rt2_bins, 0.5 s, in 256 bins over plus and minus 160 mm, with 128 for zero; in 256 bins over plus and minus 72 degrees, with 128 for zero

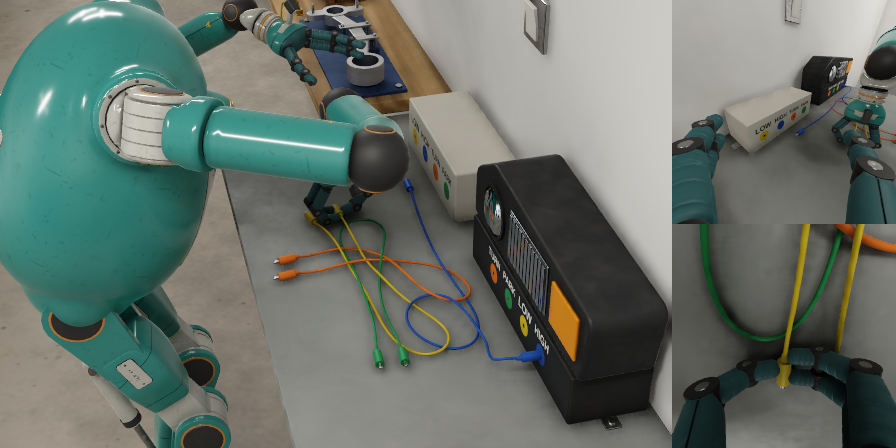R 359 -57 0, -3 14 -99, -97 -24 -1, 6, tips 0 -12 128, 12 10 129, -12 11 130. L 412 195 177, 64 -74 -22, -76 -65 -2, 126, tips 0 75 145, 12 -74 147, -12 -74 147. Base. Camera 42 -1700 1097, 15 82 -55, 98 -21 -4

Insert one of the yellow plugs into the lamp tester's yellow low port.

0 131 133 149 128 128 127 254 128 130 128 128 126 128 128 127 128 128 128 128 128 128 128 0 128 128 128 128 128 128 128 128 128 128 128 128
